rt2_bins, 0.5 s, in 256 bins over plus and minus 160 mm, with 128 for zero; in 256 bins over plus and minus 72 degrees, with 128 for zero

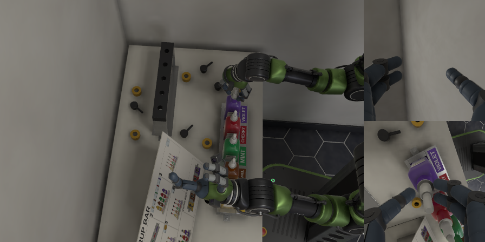R 435 -159 206, -7 -2 -100, -98 16 6, 25, tips 0 -22 146, 12 21 146, -12 21 146. L 462 323 691, 45 12 88, 85 23 -47, 63, tips 0 41 146, 12 -40 147, -12 -40 146. Base. Camera 393 579 1548, 13 -39 -91, -96 -29 -1

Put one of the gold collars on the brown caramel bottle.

0 126 124 175 128 127 127 204 128 128 128 128 126 128 128 128 128 128 128 128 128 128 128 127 128 128 128 128 128 128 128 128 128 128 128 128
